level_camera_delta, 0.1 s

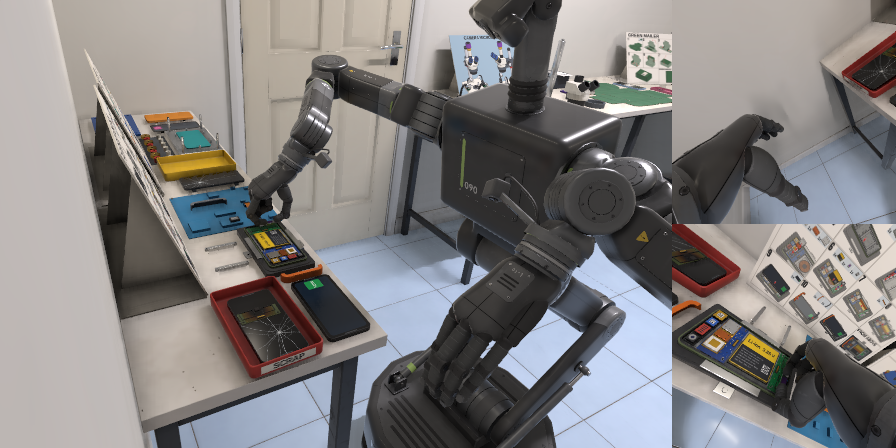R -118 519 910, 1 100 -2, -89 0 -46, 6, tips 18 31 107, 18 61 108, 6 45 63, -10 43 56, -22 42 51. L 179 403 403, 0 100 0, 86 0 52, 96, tips 15 12 123, 21 -106 124, 4 -106 125, -13 -107 122, -28 -104 102. Base. Camera 1341, 3 49 87, 100 -6 0

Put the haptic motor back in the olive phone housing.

R500503501500501500494t500507497i501493496m500500500r500500500l500500500 B500500500
